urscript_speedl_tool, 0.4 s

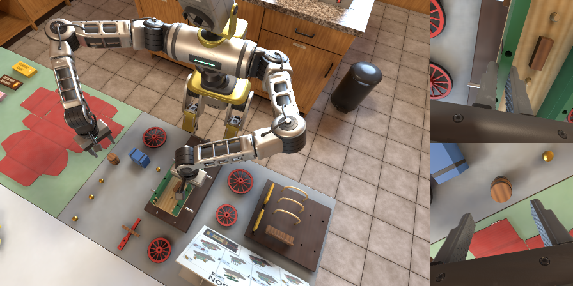R -416 833 425, 0 100 0, -68 0 -74, 70. L -67 821 278, 0 100 0, -89 0 45, 11. Base. Camera 953, 2 88 48, 100 -2 0

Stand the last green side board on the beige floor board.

speedl(in_tool([0.000, 0.000, 0.000, 0.00, 0.00, 0.00]), a=5) # right
rq_move(94) # right
speedl(in_tool([0.000, 0.000, 0.003, 0.00, 0.00, 0.00]), a=5) # left
rq_move(198) # left
set_base([0.000, 0.000, 0.000])
